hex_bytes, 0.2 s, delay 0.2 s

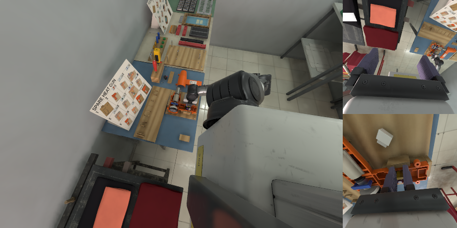R 136 791 391, 0 100 0, 97 0 -24, 17. L -310 190 -121, 0 100 0, 17 0 98, 94. Base. Head -80 69. Camera 1711, 0 93 36, 100 0 0

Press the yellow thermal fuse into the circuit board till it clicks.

8177FB8017FF7FE83DFFF800800800800800800000800800800800800
